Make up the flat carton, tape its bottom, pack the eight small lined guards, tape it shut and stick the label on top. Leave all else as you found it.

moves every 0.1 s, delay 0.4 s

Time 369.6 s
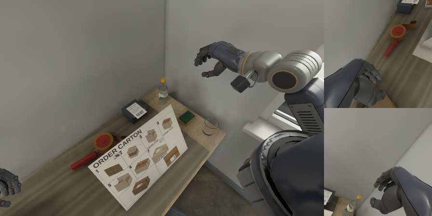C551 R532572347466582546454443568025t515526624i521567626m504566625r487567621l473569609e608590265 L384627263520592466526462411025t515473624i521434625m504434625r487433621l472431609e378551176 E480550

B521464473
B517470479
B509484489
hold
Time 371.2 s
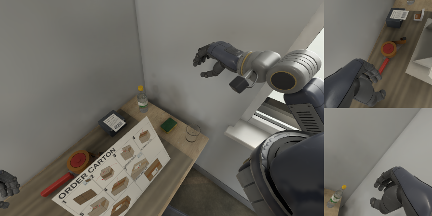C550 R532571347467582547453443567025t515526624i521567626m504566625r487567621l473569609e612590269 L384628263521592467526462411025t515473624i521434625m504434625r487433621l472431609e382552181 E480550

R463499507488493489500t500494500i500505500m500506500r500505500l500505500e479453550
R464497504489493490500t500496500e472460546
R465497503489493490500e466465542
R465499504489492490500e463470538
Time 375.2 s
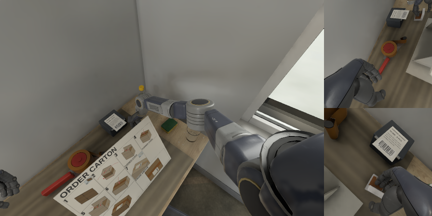C550 R468687357527592472417537542043t515518624i522576626m504576625r487577621l473578609e533597319 L384628263522592467526462411025t515473624i521434625m504434625r487433621l472431609e383551181 E480550

Rt500513500i500487500m500489500r500488500l500489500
Rt500512500i500487500m500487500r500488500l500489500
R501499499i500493500m500494500r500495500
Rt500498500i500498500r500495500l500494500
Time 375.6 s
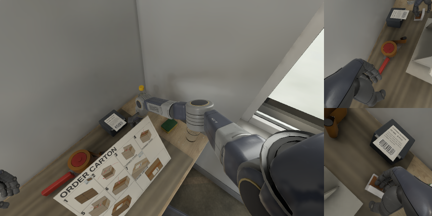C550 R467687358527592473417537542041t515518624i521574626m504575625r487576621l473578609e532598319 L384628264522592467526462411025t515473624i521434625m504434625r487433621l472431609e383552181 E480550

Rt501505498i500496498m500500499r500494500l500493500
Rt501510497i500494498m500499499
Rt501514496i500494498m500498499
Rm500498499r501498499
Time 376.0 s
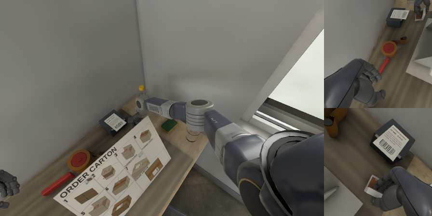C550 R468687358527592473417537542016t515530625i521561627m504562626r487561622l472563610e532598319 L384628264522592467526462411025t515473624i521434625m504434625r487433621l472431609e383551181 E480550

Ri499493498m500497499r501497499
hold
Rr500498499
Rr500498499
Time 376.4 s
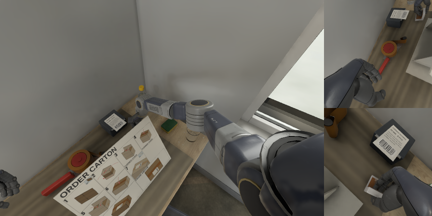C550 R467687358527592473417537542015t515531624i521560626m504562626r487557622l472557610e532598319 L384628264522592467526462411025t515473624i521434625m504434625r487433621l472431609e383551181 E480550

Rt500509498
R503500500
R504500501
hold
hold
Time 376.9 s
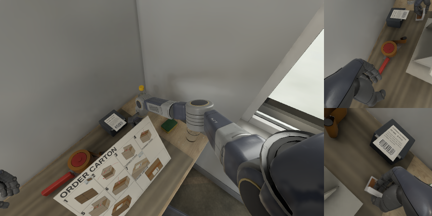C550 R467687358527592473417537542013t515533624i521559626m504561625r487556622l472557610e532598319 L384628264522592467526462411025t515473624i521434625m504434625r487433621l472431609e383551181 E480550

R501477499t500507498i500495498
R501455499e522479514
R502446500e522473516
R502447498t500508498i500494498e517475513
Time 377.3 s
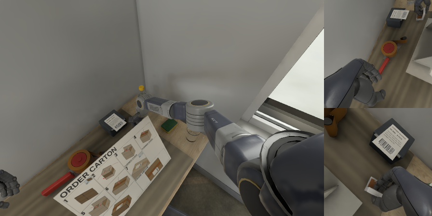C550 R468687358527592473417537542012t515533624i521559626m504561625r487556622l472557610e532598319 L384628264522592467526462411025t515473624i521434625m504434625r487433621l472431609e383551181 E480550

R501447498t500509497i500493498e513476510
R501447499e510476509
R501447500t499510497i499492498m500497499l500499500e508474508
R501448499t499509498r501498499
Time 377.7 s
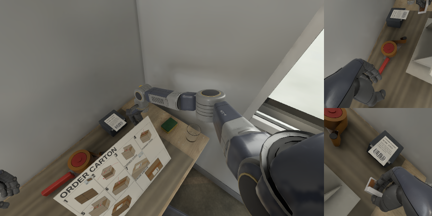C550 R468669358527592473417537543012t515533624i521559626m504561625r487556622l472557610e540591324 L384628263522592467526462411025t515473624i521434625m504434625r487433621l472431609e383551181 E480550

R501448499
R502448499
R502447499e501473504
R501448499e500471503
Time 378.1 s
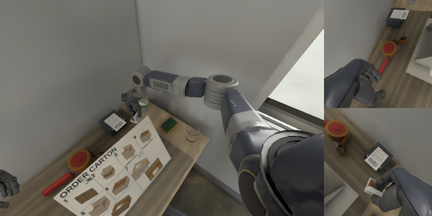C550 R468649358527592473417537543011t515534624i522559626m504561625r487556622l472557610e546580328 L384628263522592467525462411025t515473624i521434625m504434625r487433621l472431609e383552181 E480550

R501448499t499507498e498473502
R501452499t499506498i500493498m500498499r500499500e497477501
R501470499
R502490499t499506498i500494498
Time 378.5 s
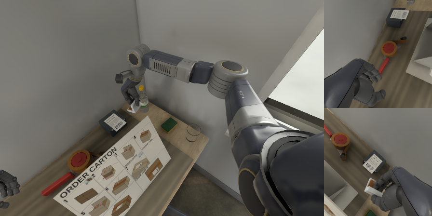C550 R468626358527592473417537543010t515534624i521559626m504560625r488556621l472556610e548569330 L384628263522592467526462411025t515473624i521434625m504434625r487433621l472431609e383552181 E480550

Ri499495498r500498499
R502500500
hold
hold
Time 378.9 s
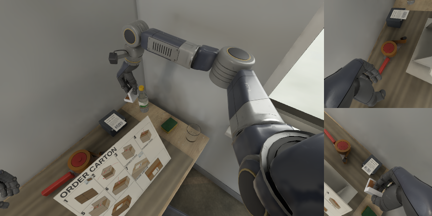C550 R468607358527592473417537542011t515533624i522558626m504560625r487556622l472556610e548559331 L384628264522592467526462411025t515473624i521434625m504434625r487433621l472431609e383552181 E480550

B499501500
B496505501
B492512501
B487519502
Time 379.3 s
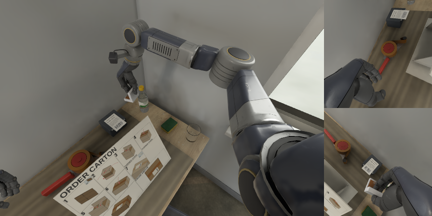C550 R468607358527592473417537542011t515533624i521558626m504560625r487556621l472556610e547559331 L384628263522592467526462411025t515473624i521434625m504434625r487433621l472431609e383552181 E480550

B483525503
B478530504
B475535505
B471540505
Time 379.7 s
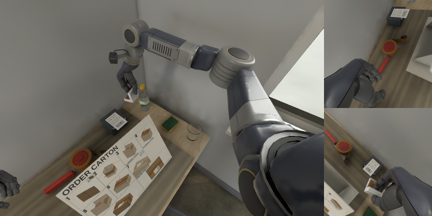C551 R468608357527592472417537542011t515533624i521558626m504560625r487556621l472556610e547559330 L384628263521592467526462411025t515473624i521434625m504434625r487433621l472431609e383551180 E480550

B468545506
B465548506
B464551507
B462554507
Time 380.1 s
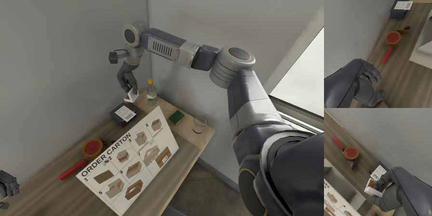C551 R468607357527592473417537542011t515533624i521558626m504560625r487556621l472556610e547559330 L384628263521592467526462411025t515473624i521434625m504434625r487433621l472431609e383551180 E480550

B460556507
B459557507
B459557508
B459557508
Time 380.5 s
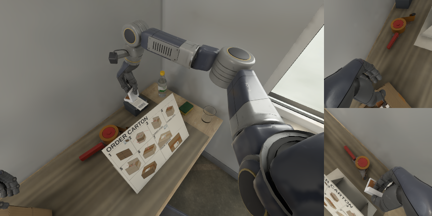C550 R468607357527592473417537542011t515533624i521558626m504560625r487556621l472556610e550559333 L384628263521592467526462411025t515473624i521434625m504434625r487433621l472431609e385551183 E480550

B459556507
B461555507
B463552507
B465549506
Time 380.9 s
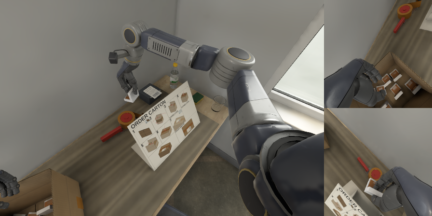C550 R468607358527592473417537542011t515533624i521558626m504560625r487556621l472556610e550559334 L384628263522592467526462411025t515473624i521434625m504434625r487433621l472431609e385552184 E480550

B467546505
B470542505
B474537505
B478531505
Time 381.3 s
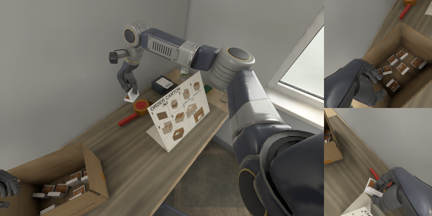C550 R468607358528592473417537542011t515533624i521558626m504560625r487556621l472556610e550559334 L384628264522592467525463411025t515473624i521434625m504434625r487433621l472431609e385552184 E480550

B482526504
B486520502
B490514501
B494507501
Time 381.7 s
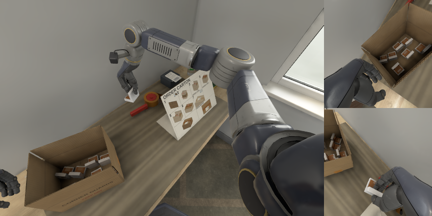C550 R469607358528592473417537542011t515533624i521558626m504560625r487556621l472556610e550559333 L384628264522592468525463411025t515473624i521434625m504434625r487433621l472431609e384552184 E480550

hold
hold
hold
hold
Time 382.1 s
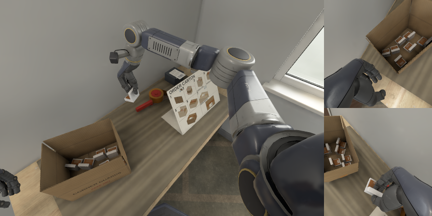C550 R469607358528592473417537542011t515533624i521558626m504560625r487556621l472556610e548559331 L385628264522592467525463411025t515473624i521434625m504434625r487433621l472431609e383552182 E480550

hold
hold
hold
hold
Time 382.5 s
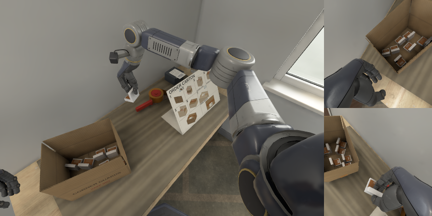C550 R468608358527592472417537542011t515533624i521558626m504560625r487556621l472556610e547559330 L384628264521592467526462411025t515473624i521434625m504434625r487433621l472431609e382551181 E480550

hold
R502502500 L502501500
R501508499t499506499i500494498m500499500e499508500 L501507499e499508501
R501515498e499516500 L501515499e499516501
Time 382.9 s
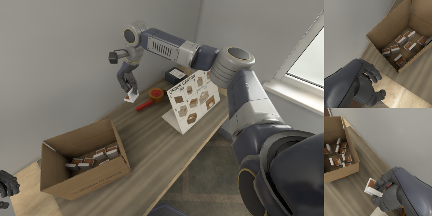C550 R468607358528592473417537542011t515533624i521558626m504560625r487556621l472556610e548559331 L384628263522592467526462411025t515473624i521434625m504434625r487433621l472431609e383552181 E480550

R501518498e499520500 L501518499e499520501
R501515499t499507498i500493498m500498499l500499500e499517500 L501516499e500517501
R502509500e498511500 L501509499e500509500
Le499504503
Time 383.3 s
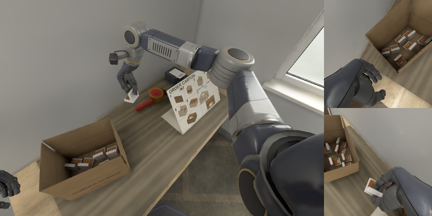C550 R468608358527592473417537542011t515533624i521558626m504560625r487556621l472556610e547559331 L384629263522592467525462411025t515473624i521434625m504434625r487433621l472431609e383551181 E480550

hold
hold
hold
R498500497500501500500
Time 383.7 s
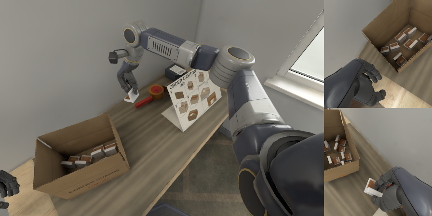C550 R468607358527592473417537542011t514533624i522557626m504560625r487556621l472555610e548559330 L384628263522592467526462411025t515473624i521434625m504434625r487433621l472431609e383551180 E480550

R487500485499505500500
R474500471499510500500
R467499464499513500500t500508498l500499500
R465499463499513500500e478494498
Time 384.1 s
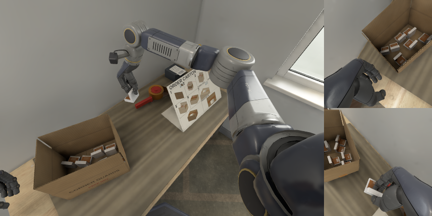C550 R468608358527592473417537543011t514533624i522557626m504560625r487556621l472555610e547559331 L384628263522592467526462411025t515473624i521434625m504434625r487433621l472431609e383552181 E480550

R467499464499512500500t501509498i499494498
R469499466498513500500t500508498
R470499467498513501500
R470501467499513501500e472496495
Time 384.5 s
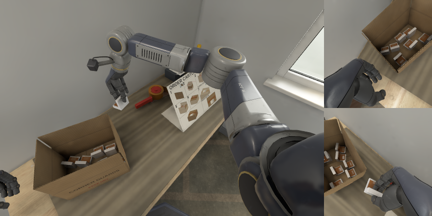C550 R456607345523592467425538554011t514533624i522557626m504560625r487556621l472555610e542559331 L384628263522592467526462411025t515473624i521434625m504434625r487433621l472431609e383552180 E480550

R470503467499513500500e470496492
R470506466498512500500e468499491
R469509466498512500500e466502488
R468510466499512501500
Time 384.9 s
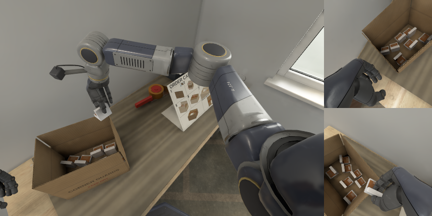C550 R443606332517591462435539565011t515533624i521557626m504560625r487556621l472554610e531556329 L384626263522592467526462411025t515473624i521434625m504434625r487433621l472431609e383551180 E480550

R470515466499512501500
R473514470499512500500
R484509481
hold
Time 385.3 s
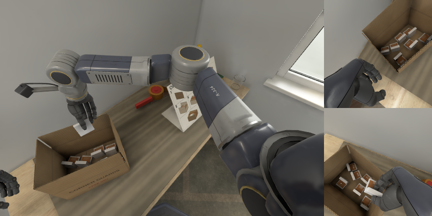C550 R427610316509590457450541576011t515533624i521557626m504560625r487556621l472554610e517555325 L384628263522592467526462411025t515473624i521434625m504434625r487433621l472431609e383551181 E480550

R502500500500501501500
hold
hold
hold
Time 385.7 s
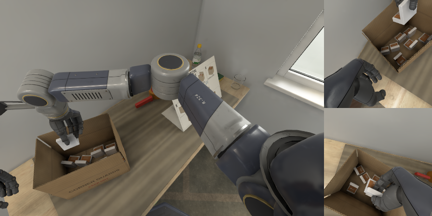C550 R417615306503589455460542582011t515533624i521557626m504560625r487556621l472554610e505558319 L384627264522592467526462411025t515473624i521434625m504434625r487433621l472431609e384551181 E480550

R501499498
R501498498
R501498498
R501499498 L502499500
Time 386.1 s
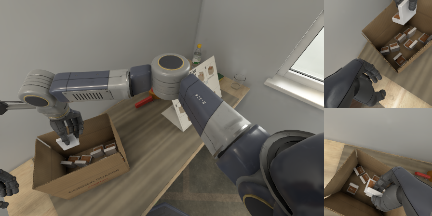C550 R417615306502589455461542582011t515533624i521557626m504560625r487556621l472554610e505558319 L384627264521592467525462411025t515473624i521434625m504434625r487433621l472431609e383551181 E480550

hold
hold
hold
R502520495499500499500e497508498 Le499501500
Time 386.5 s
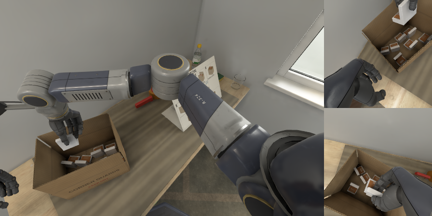C550 R417615305502589455461542582011t515533624i521557626m504560625r487556621l472554610e505558319 L384627264522592467526462411025t515473624i521434625m504434625r487433621l472431609e383551181 E480550

R502540490e496518497
R502547488498500499500e496523496
R502547488t501509498i499493498e497526495
R502547488498500500500t501508498m501498500e497525494
R503547488498500500500e494525492
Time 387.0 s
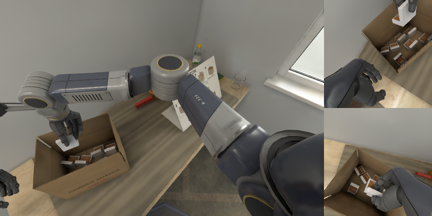C550 R417616305502589455461542582011t515533624i521557626m504560625r487556621l472554610e505559319 L384627264522592467525462411025t515473624i521434625m504434625r487433621l472431609e383551181 E480550

R503546488498500499500e494525490
R502545489t500509497e495523489
R502540491499500500500t500510497i499492497
R502535495t500511497i499491497
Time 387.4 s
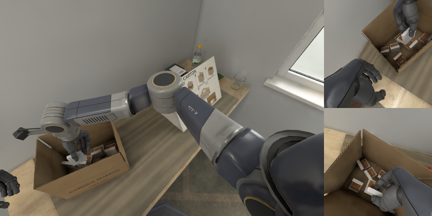C550 R417640299504588452461546580010t515533624i521558626m504560625r487556621l472554610e503571317 L384628264522592467526462411025t515473624i521434625m504434625r487433621l472431609e383552181 E480550

R502530497t500510497r501498499
R502527499t502511497i500493497
R501525499t502512497i500492497m500498499
R501523500
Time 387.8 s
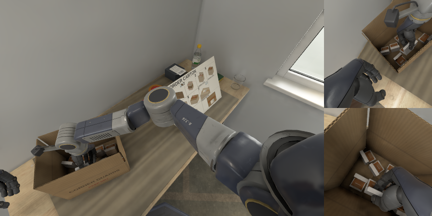C550 R418660295505586450462548579010t515534624i521558626m505560626r487556621l472554610e501581312 L384628264522592467526462411025t515473624i521434625m504434625r487433621l472431609e383552181 E480550

R503518499i500490497m499497499r499505502e496506493
R503509499r500501501l496507502
Rt501511497l493509503
Rt501510497i499492497l493507503
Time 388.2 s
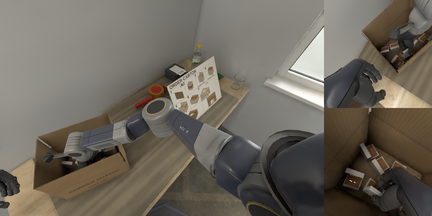C550 R417671295505586449462548579009t516534624i521557626m505558625r488551619l472554610e500588308 L384628264521592467526462411025t515473624i521434625m504434625r487433621l472431609e383552181 E480550

R503502500t501508497i499493497m500499499
R501499500500500500500t500507498i499494498
Rl494504501
Rm501499500
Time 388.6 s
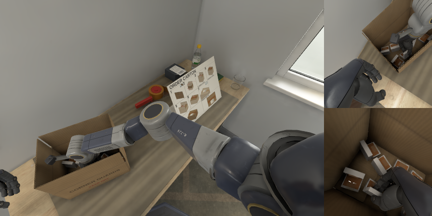C550 R417675295506586450462548579009t515533625i521556626m504558625r488555621l475551608e498589307 L384628264522592467526463411025t515473624i521434625m504434625r487433621l472431609e383552181 E480550

R503500500
R501499499500500500500
hold
hold
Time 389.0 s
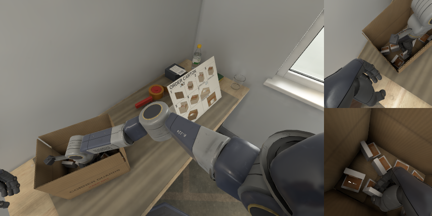C550 R417675294506586450462548579009t515533625i521556626m504558624r488555621l473553609e498589306 L384628264522592467526462411025t515473624i521434625m504434625r487433621l472431609e383552181 E480550

hold
Rt500507498i500495498l498501501
Rt500504499i500498499m499500500l499501500
Rt500499500i500501500m500501500l500501500
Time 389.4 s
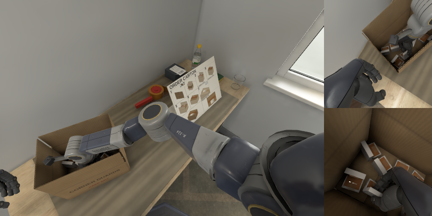C550 R417675294506587450462548579010t515533625i521556626m505558625r488555621l471554609e498589306 L384628264522592467526462411025t515473624i521434625m504434625r487433621l472431609e383552181 E480550

Rt500498500i500502500m500502500r500502500l500502500
Rt500497500i500503500m501503500r500504500l500503500
R502500500t500497500i500504500m500504500r500505500
Rt500494500i500509500m500507500r500510500l498513501
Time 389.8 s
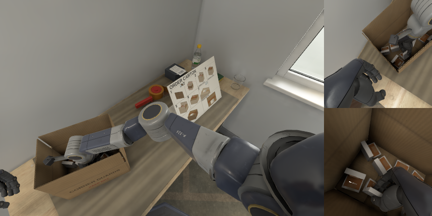C550 R417675294506587450462548579010t515532625i521557626m504558625r488555621l472553609e498589306 L384628264522592467526462411025t515473624i521434625m504434625r487433621l472431609e383552181 E480550

Rt500497500i500507500l498516501
Rl498514501
Rl498514500
Rt500501500l500509499
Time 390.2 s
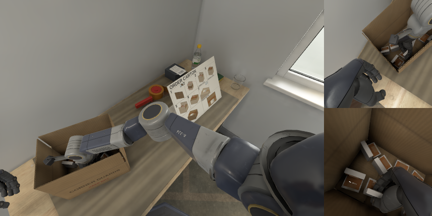C550 R417675294506586450462548579018t515528625i521561626m505562625r488560621l474554608e498589306 L384628264522592467526462411025t515473624i521434625m504434625r487433621l472431609e383552181 E480550

R503485500499500501500
R504464501l499502500
R503450504l499496501e508475518
R502447507l500494501e505472515
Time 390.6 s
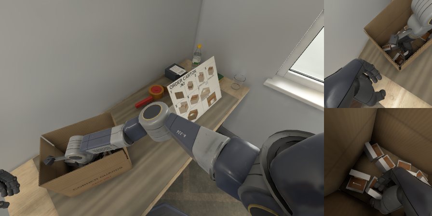C550 R417675294506586450462548579026t515526625i521567626m505567625r488567621l473572609e498589306 L384628264522592467526462411025t515473624i521434625m504434625r487433621l472431609e383552181 E480550

R501446509l500494501e504473512
R500446509l500497500e504474510
R501446510e503475508
R501446510e502474506
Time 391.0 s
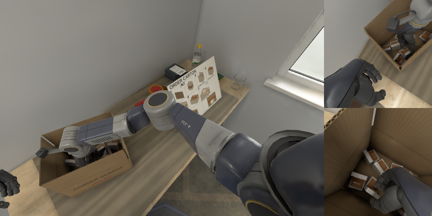C550 R418660296505586450462548579025t515527625i521567626m505567625r488567621l472574609e501583312 L384628264522592467526462411025t515473624i521434625m504434625r487433621l472431609e383552181 E480550

R501446510e501474504
R502446510e502475503
R502460507e500481501
R501483503
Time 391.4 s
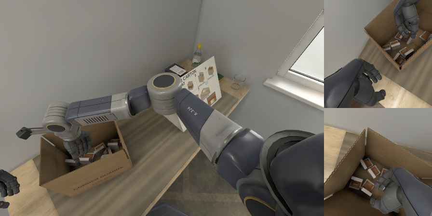C550 R418636300505586450462548579025t515527625i521567626m505567625r488567621l472570609e503571317 L384628264522592467526462411025t515473624i521434625m504434625r487433621l472431609e383552181 E480550

hold
hold
hold
hold
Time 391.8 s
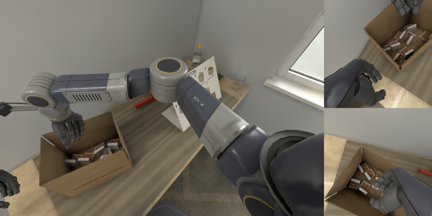C550 R418618304505586450462548579025t515527625i521567626m505567625r488567621l472570609e504560319 L384628264522592467526462411025t515473624i521434625m504434625r487433621l472431609e383552181 E480550

hold
R503500500
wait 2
R503499501500499501500 L501499500500501500500
R512499505502493503500 L497498502503507500500
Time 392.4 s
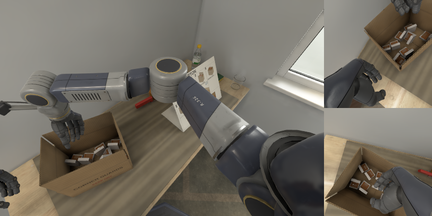C550 R417617304505586449462549579025t515527625i521567626m505567625r488567621l472570609e504560318 L384628264522592467526462411025t515473624i521434625m504434625r487433621l472431609e383552181 E480550

R521499509504487505500 L493497504505513499500
R526499511504483506500 L491496505506516499500
R527499512504482506500e534502515 L492496505506516499500
R527499512504483506500 L491496505506516500500
